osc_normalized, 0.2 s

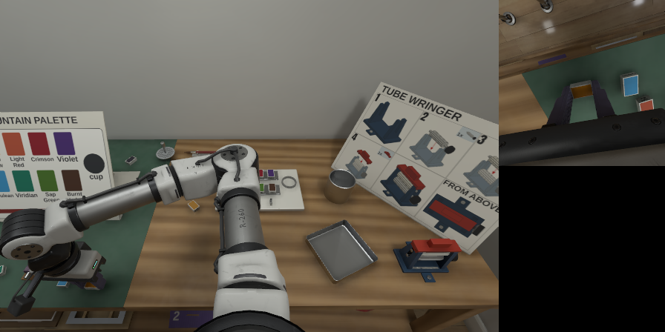R 460 360 19, 1 0 -100, 3 100 0, 31. Base. Head 0 45. Camera 251 0 604, 71 0 -71, 0 -100 0

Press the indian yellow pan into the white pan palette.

[0.020, -0.018, 0.136, 0.000, 0.000, -0.014, 1.00, 0.000, 0.000, 0.000, 0.000, 0.000]
